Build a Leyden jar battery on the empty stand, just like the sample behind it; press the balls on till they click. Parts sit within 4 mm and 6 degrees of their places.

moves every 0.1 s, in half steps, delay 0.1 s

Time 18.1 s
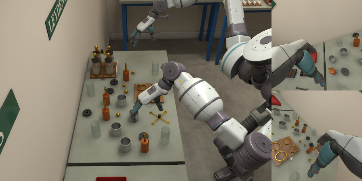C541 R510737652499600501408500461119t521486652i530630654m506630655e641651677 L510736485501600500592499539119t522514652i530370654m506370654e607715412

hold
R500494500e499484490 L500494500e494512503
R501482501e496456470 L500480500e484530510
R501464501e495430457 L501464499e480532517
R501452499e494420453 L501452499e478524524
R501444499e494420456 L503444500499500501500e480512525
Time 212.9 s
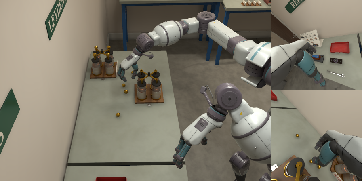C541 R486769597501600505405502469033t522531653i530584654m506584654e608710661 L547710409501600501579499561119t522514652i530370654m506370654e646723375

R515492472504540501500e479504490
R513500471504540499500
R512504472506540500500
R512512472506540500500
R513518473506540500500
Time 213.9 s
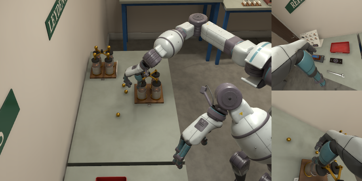C541 R493776584504599510408500539033t522531653i530584654m506584654e593710653 L547710409501600500579499561119t522514652i530370654m506370654e646723375

R507592487503518497500
R504574496501510499500
R503548497
R503522500
hold
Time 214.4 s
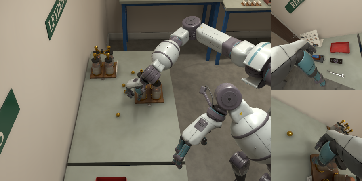C541 R494795581507599512415500552033t522531653i530584654m506584654e585712647 L547711409501600500579499561119t522514652i530370654m506370654e646723375

R500500500
hold
hold
hold
R500474500
R497444503e511500512
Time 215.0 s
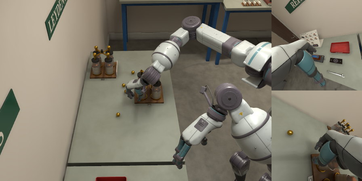C541 R495796581507599512415500552033t522531653i530584654m506584654e585712647 L547710409501600501579499561119t522514652i530370654m506370654e646723375

R493412510499500501500e520500515
R488398520
R479404539497500503500
R468426556493500504500
R458470574490500507500
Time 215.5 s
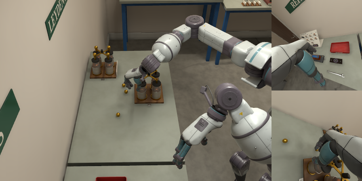C541 R492776585506599510415499552033t522531653i530584654m506584654e590711651 L547710409501600501579499561119t522514652i530370654m506370654e646723375

R450514581490500507500
R453558578490500507500e527504516
R461582566491500505500
R474592548494502506500
R485590528
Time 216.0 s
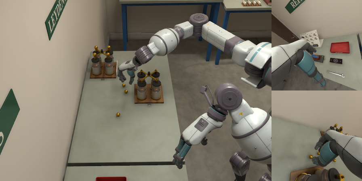C541 R481780603501600502415500552033t522531653i530584654m506584654e597711655 L547711409501600501579499561119t522514652i530370654m506370654e646723375

R494572511499500504500
R500550503
R501524501
hold
hold
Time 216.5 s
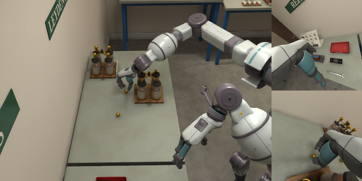C541 R479796607499600500415499552033t522531653i530584654m506584654e595710654 L547711409501600501579499561119t522514652i530370654m506370654e646723375

hold
R500518500
R501536501
R501544501
R500536500
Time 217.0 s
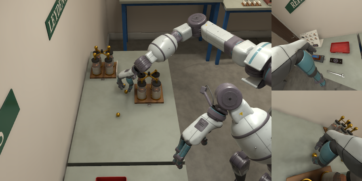C541 R479799607499600500415499552033t522531653i530584654m506584654e595710654 L547710409501600501579499561119t522514652i530370654m506370654e646723375

R501522499
R501510499
hold
hold
hold
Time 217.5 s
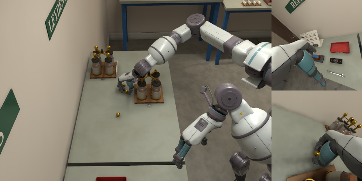C541 R479804607499600500415499552033t522531653i530584654m506584654e593711653 L547710409501600501579499561119t522514652i530370654m506370654e646723375

Rt500501500i500499500m500499500
R500498500t500505500i500496500m500495500
Rt500508500i500492500m500492500
Rt499509500i500496500m500495500
Rt499504500i500496500m500495500
Rt500499500i500499500m501500500
Rt501503498i500496499m500498499
